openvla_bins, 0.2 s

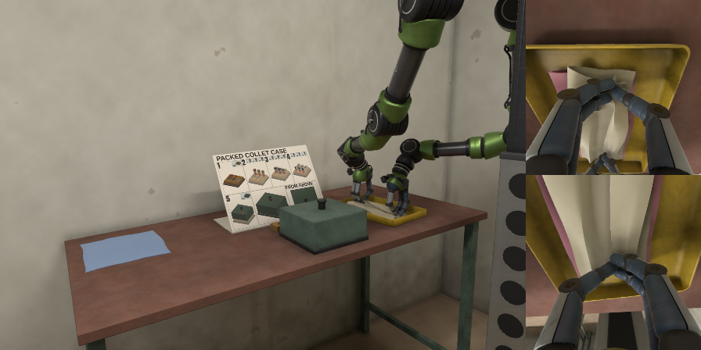R 501 140 1441, 4 98 20, 87 -13 47, 0, tips 0 -3 142, 12 4 144, -12 7 146. L 418 108 1617, 4 98 19, 89 -13 44, 0, tips 0 6 143, 12 -7 145, -12 -7 145. Base. Camera 474, -4 -98 -20

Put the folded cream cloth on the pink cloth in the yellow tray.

129 128 129 126 127 131 18 128 121 130 128 135 129 128 134 129 129 128 129 127 128 129 21 128 134 130 128 123 130 128 122 130 128 128 128
